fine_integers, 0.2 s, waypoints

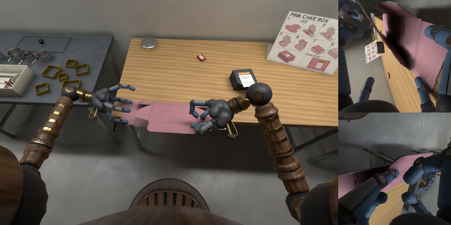R 423 -91 159, -12 71 -70, 58 62 53, 13, tips 0 1 178, 34 0 132, 0 34 132, -34 0 132. L 564 245 77, -1 -95 -31, -70 22 -68, 164, tips 0 91 179, 93 0 179, 0 -93 179, -92 0 179. Base. Camera 99 3 811, 51 2 -86, 5 -100 0
42317,-9138,15944,-7479,-25079,-9945,1315,0,130,17811,3404,7,13184,2,3405,13194,-3433,-8,13194,56445,24535,7711,8380,-20656,14978,16412,0,9087,17867,9268,1,17884,-7,-9285,17938,-9155,-10,17922,0,0,0

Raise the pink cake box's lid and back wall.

42865,-13691,16697,-7437,-25091,-9833,1517,0,-163,17908,3446,10,13250,-1,3347,13275,-3468,1,13211,56380,24308,6964,8534,-20523,15103,17915,0,10593,17667,9194,-8,17998,32,-9219,17962,-9951,1166,17623,-11,18,5
